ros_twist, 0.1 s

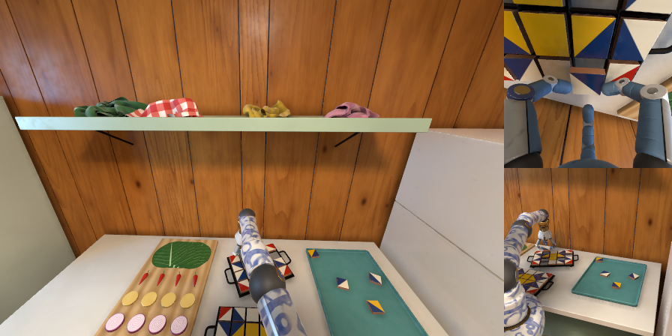R 752 227 54, 26 11 -96, 5 99 13, 41, tips 0 -34 134, 25 16 134, -18 11 130. Base. Camera 33 155 769, 93 3 -35, 4 -100 0

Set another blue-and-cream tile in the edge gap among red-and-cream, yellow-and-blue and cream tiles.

twist: {linear: {x: 0.001, y: 0.006, z: -0.018}, angular: {x: -0.05, y: -0.04, z: 0.00}}
gripper: {position: 0.026}
thumb: {thumb_x: 0.000, thumb_y: 0.000, thumb_z: 0.000}
index: {index_x: 0.000, index_y: 0.000, index_z: 0.000}
middle: {middle_x: 0.000, middle_y: 0.000, middle_z: 0.000}
cmd_vel: {linear: {x: 0.000, y: 0.000}, angular: {z: 0.00}}
